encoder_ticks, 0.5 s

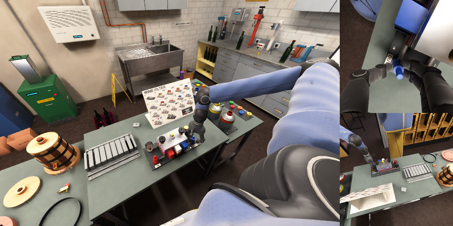R joints 98 75 -122 129 -68 -16 121, 498 -450 56, 5 0 -100, 94 35 4, 21, tips 0 -22 175, 15 20 177, -15 24 179. Torso joints 796. Base. Camera 127 -50 779, 65 -36 -67, -49 -87 0
3165,2900,660,3519,1271,1870,3423,21,0,-22,175,15,20,177,-15,24,179,796,0,0,2048

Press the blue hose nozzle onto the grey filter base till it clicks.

3171,2903,666,3522,1262,1876,3426,22,0,-23,176,15,22,178,-15,23,178,796,0,0,2048
